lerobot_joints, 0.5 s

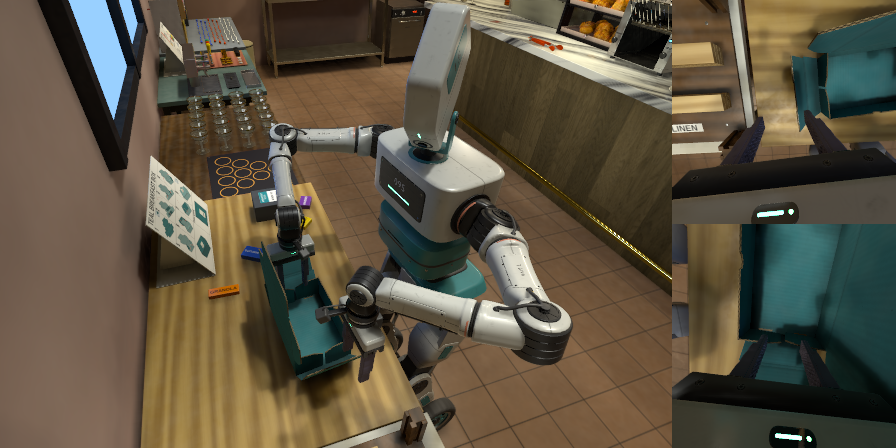R joints 93 28 -106 103 -91 75 -12, 429 -96 86, 1 0 -100, 100 -5 1, 61. L joints 110 60 -110 117 -84 82 -128, 411 266 173, 4 -1 -100, -5 -100 1, 74. Torso joints 367. Base. Camera 681 703 1008, -34 -69 -64, -90 44 0
{"right_j1.pos": 92.9, "right_j2.pos": 28.2, "right_j3.pos": -106.0, "right_j4.pos": 103.2, "right_j5.pos": -91.2, "right_j6.pos": 75.1, "right_j7.pos": -12.1, "right_grip.pos": 47, "left_j1.pos": 109.6, "left_j2.pos": 60.0, "left_j3.pos": -109.8, "left_j4.pos": 116.6, "left_j5.pos": -83.7, "left_j6.pos": 81.6, "left_j7.pos": -128.1, "left_grip.pos": 58, "t1.pos": 367.4, "forward.pos": 0.0, "left.pos": 0.0, "turn_left.pos": 0.0}

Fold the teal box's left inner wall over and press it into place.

{"right_j1.pos": 92.2, "right_j2.pos": 27.9, "right_j3.pos": -106.5, "right_j4.pos": 102.6, "right_j5.pos": -91.5, "right_j6.pos": 74.7, "right_j7.pos": -12.6, "right_grip.pos": 48, "left_j1.pos": 105.1, "left_j2.pos": 62.2, "left_j3.pos": -111.8, "left_j4.pos": 114.2, "left_j5.pos": -87.0, "left_j6.pos": 79.6, "left_j7.pos": -132.5, "left_grip.pos": 58, "t1.pos": 367.0, "forward.pos": 0.0, "left.pos": 0.0, "turn_left.pos": 0.0}
